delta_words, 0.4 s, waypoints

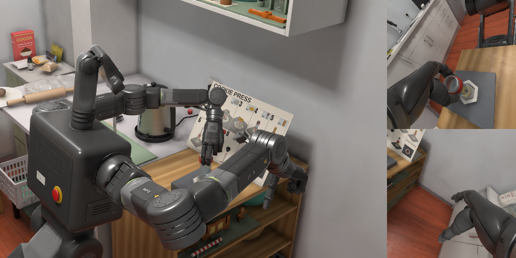R 267 784 1110, 0 100 0, 76 0 65, 96, tips 15 -12 123, 23 106 124, 6 106 125, -10 40 66, -21 39 60. L 90 968 1590, -1 100 -2, 10 2 100, 43, tips 15 -17 124, 24 -75 125, 6 -74 125, -10 -42 56, -22 -42 51. Base. Camera 1114, 2 47 88, 100 -4 0

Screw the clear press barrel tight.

R right 0t500500500i499500500m499500500r500500500l500500500 L left 1 down 1 tipaway 0 open 4t500502500i500498500m500498500r500500500l501500500 B500500500
